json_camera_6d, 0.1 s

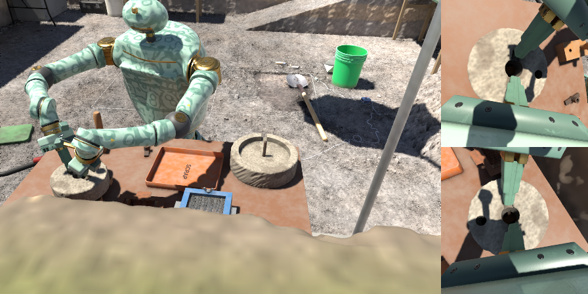R -518 65 1184, 32 92 21, -41 34 -84, 0. L -458 84 1161, -37 48 80, 44 -67 60, 0. Base. Camera 863, 2 -81 -59
{"right": {"position": [-0.518, 0.065, 1.184], "rotation": [0.851, -0.186, -0.491, -0.413, 0.341, -0.845], "gripper": 0.000}, "left": {"position": [-0.458, 0.084, 1.161], "rotation": [-0.822, -0.569, -0.037, 0.435, -0.668, 0.604], "gripper": 0.000}, "base": [0.000, 0.000, 0.000]}

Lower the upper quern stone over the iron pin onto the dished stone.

{"right": {"position": [-0.519, 0.072, 1.189], "rotation": [0.851, -0.186, -0.491, -0.413, 0.341, -0.844], "gripper": 0.000}, "left": {"position": [-0.458, 0.091, 1.166], "rotation": [-0.822, -0.569, -0.037, 0.435, -0.667, 0.604], "gripper": 0.000}, "base": [0.000, 0.000, 0.000]}
